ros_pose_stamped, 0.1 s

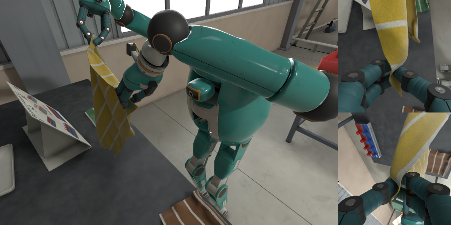R 507 -89 1354, 43 47 -77, -89 9 -44, 0, tips 0 -5 146, 12 5 148, -12 4 147. L 504 106 1238, 16 -57 -80, -98 -1 -19, 0, tips 0 6 146, 12 -4 148, -12 -3 147. Base. Camera 667 527 1513, -45 -67 -59, -81 58 -4
right_pose: {position: {x: 0.5070, y: -0.0890, z: 1.3544}, orientation: {x: -0.673, y: 0.658, z: 0.014, w: 0.338}}
right_gripper: {position: 0.0000}
right_thumb: {thumb_x: 0.0000, thumb_y: -0.0045, thumb_z: 0.1461}
right_index: {index_x: 0.0115, index_y: 0.0049, index_z: 0.1476}
right_middle: {middle_x: -0.0115, middle_y: 0.0041, middle_z: 0.1468}
left_pose: {position: {x: 0.5043, y: 0.1057, z: 1.2379}, orientation: {x: 0.652, y: -0.690, z: 0.278, w: 0.146}}
left_gripper: {position: 0.0000}
left_thumb: {thumb_x: 0.0000, thumb_y: 0.0063, thumb_z: 0.1464}
left_index: {index_x: 0.0115, index_y: -0.0036, index_z: 0.1478}
left_middle: {middle_x: -0.0115, middle_y: -0.0031, middle_z: 0.1473}
base: {forward: 0.0000, left: 0.0000, turn_left: 0.000}

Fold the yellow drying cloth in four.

right_pose: {position: {x: 0.5077, y: -0.0928, z: 1.3498}, orientation: {x: -0.681, y: 0.643, z: 0.033, w: 0.349}}
right_thumb: {thumb_x: 0.0000, thumb_y: 0.0090, thumb_z: 0.1396}
right_index: {index_x: 0.0115, index_y: -0.0061, index_z: 0.1425}
right_middle: {middle_x: -0.0115, middle_y: -0.0067, middle_z: 0.1418}
left_pose: {position: {x: 0.5046, y: 0.1108, z: 1.2574}, orientation: {x: 0.662, y: -0.696, z: 0.262, w: 0.094}}
left_thumb: {thumb_x: 0.0000, thumb_y: -0.0077, thumb_z: 0.1395}
left_index: {index_x: 0.0115, index_y: 0.0077, index_z: 0.1425}
left_middle: {middle_x: -0.0115, middle_y: 0.0074, middle_z: 0.1426}
